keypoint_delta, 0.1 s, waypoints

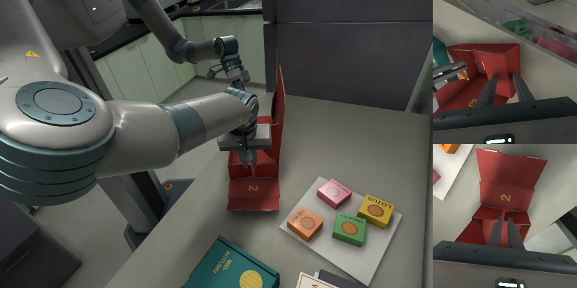R 8 518 498, 4 96 29, -99 1 13, 14. L 32 503 712, 20 81 -56, 10 55 83, 43. Base. Camera 585, -12 65 76, 98 18 0

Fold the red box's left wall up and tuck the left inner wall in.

R497517502503501493494501494 L488507468522507559521536545 B500500500
